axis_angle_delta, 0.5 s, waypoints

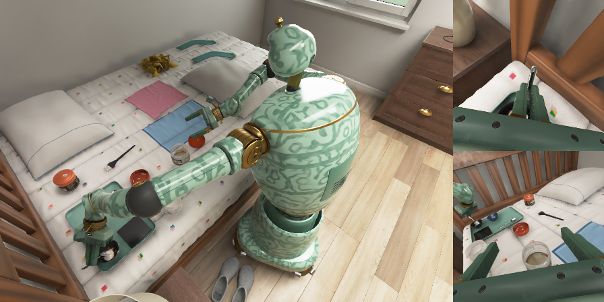R 502 213 211, 35 88 -32, 93 -37 0, 110. L 286 787 93, -43 55 -72, 79 61 0, 7. Base. Camera -158 587 923, 48 -44 -76, -65 -76 2

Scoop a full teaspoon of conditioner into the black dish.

right position: 0.0 0.0 0.0; rotation: 0.29 -0.44 -0.85 0.6
left position: -1.1 -0.9 0.5; rotation: 0.81 0.59 -0.02 4.3; gripper: 0.0
base: 0.0 0.0 0.0
